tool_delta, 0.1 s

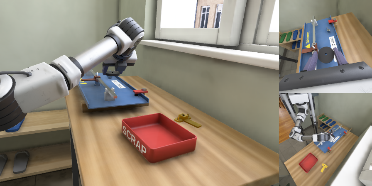R -95 146 757, -30 63 71, 92 0 39, 53. Camera 213, 1 29 96, 100 -5 0

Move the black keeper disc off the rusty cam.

R465512513500499500490
